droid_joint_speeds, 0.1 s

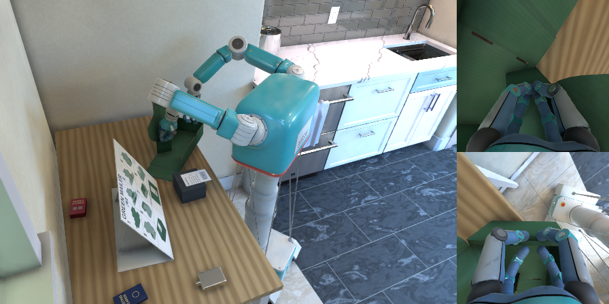R joints 109 23 -112 82 117 -58 -81, 465 -30 879, 0 -1 -100, -86 51 0, 22, tips 0 -17 119, 17 0 120, 0 19 117, -18 0 117. L joints 107 43 -115 104 85 -61 -4, 487 192 883, 25 20 -95, -9 98 18, 3, tips 0 8 124, 2 0 120, 0 -8 124, -6 0 126. Torso joints 419. Base. Camera -376 1232 1870, 35 -71 -62, -87 -49 7

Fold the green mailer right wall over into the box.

[-0.12, 0.01, 0.33, -0.33, 0.20, -0.12, -0.30, 0.44, 0.000, -0.061, 0.004, 0.074, 0.000, 0.003, 0.000, 0.031, 0.009, -0.032, 0.000, 0.010, 0.00, 0.00, 0.00, 0.00, 0.00, 0.00, 0.00, 1.00, 0.000, 0.000, 0.000, -0.011, 0.000, -0.009, 0.000, 0.015, -0.010, 0.010, 0.000, -0.010, 0.000, 0.000, 0.000, 0.00]
